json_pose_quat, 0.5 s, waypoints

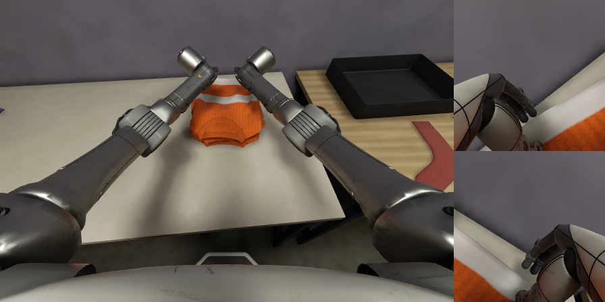R 921 -109 896, 23 0 -97, 97 0 23, 33, tips 14 25 134, 25 74 136, 7 74 135, -11 75 131. L 922 111 896, 24 0 -97, -97 0 -24, 36, tips 14 -23 133, 25 -75 135, 6 -76 135, -11 -76 131. Base. Head 0 55. Camera 130 0 1438, 57 0 -82, 0 -100 0
{"right": {"position": [0.921, -0.109, 0.896], "rotation": [0.083, 0.704, 0.701, 0.083], "gripper": 0.033, "thumb": [0.014, 0.025, 0.134], "index": [0.025, 0.074, 0.136], "middle": [0.007, 0.074, 0.135], "ring": [-0.011, 0.075, 0.131]}, "left": {"position": [0.922, 0.111, 0.896], "rotation": [0.084, -0.702, 0.702, -0.084], "gripper": 0.036, "thumb": [0.014, -0.023, 0.133], "index": [0.025, -0.075, 0.135], "middle": [0.006, -0.076, 0.135], "ring": [-0.011, -0.076, 0.131]}, "base": [0.000, 0.000, 0.000], "head": [-0.002, 0.961]}

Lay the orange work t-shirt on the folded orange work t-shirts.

{"right": {"position": [0.931, -0.110, 0.903], "rotation": [0.091, 0.703, 0.700, 0.091], "gripper": 0.042, "thumb": [0.013, 0.020, 0.134], "index": [0.025, 0.081, 0.136], "middle": [0.007, 0.081, 0.136], "ring": [-0.011, 0.082, 0.131]}, "left": {"position": [0.932, 0.111, 0.904], "rotation": [0.092, -0.701, 0.701, -0.093], "gripper": 0.046, "thumb": [0.013, -0.018, 0.134], "index": [0.025, -0.081, 0.135], "middle": [0.007, -0.081, 0.135], "ring": [-0.011, -0.082, 0.132]}}
